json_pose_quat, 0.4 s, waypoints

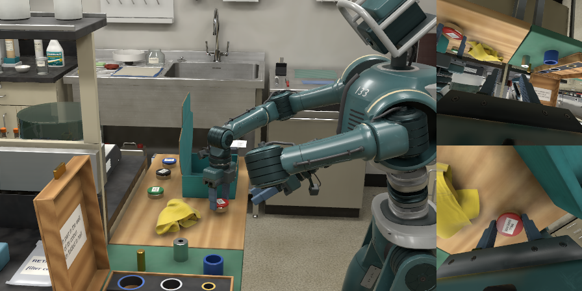R 486 -139 29, 1 1 -100, -51 -86 -1, 52. L 371 50 142, 81 6 -58, -7 100 0, 45. Base. Camera 351 1433 760, 8 -94 -33, -100 -9 1
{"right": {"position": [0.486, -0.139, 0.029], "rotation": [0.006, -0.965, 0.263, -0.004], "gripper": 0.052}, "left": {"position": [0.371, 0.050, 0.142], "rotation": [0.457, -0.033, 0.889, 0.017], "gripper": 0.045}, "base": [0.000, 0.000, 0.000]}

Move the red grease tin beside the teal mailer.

{"right": {"position": [0.486, -0.139, 0.050], "rotation": [0.006, -0.965, 0.264, -0.003], "gripper": 0.040}}
